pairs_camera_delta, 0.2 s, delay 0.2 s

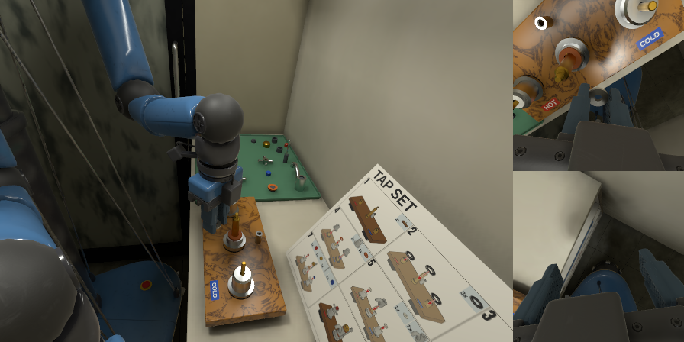R -133 280 239, 8 91 42, -66 36 -66, 94. L -84 103 514, -12 82 56, -57 40 -71, 22. Base. Camera 511, 11 -82 -56

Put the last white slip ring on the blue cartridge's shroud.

R: position x=+0 y=+0 z=+0 | L: position x=+55 y=+29 z=-67 rotation rx=-0.5 ry=+2.5 rz=+1.3 grip=-10 | base forward=+0 left=+0 turn_left=+0.0
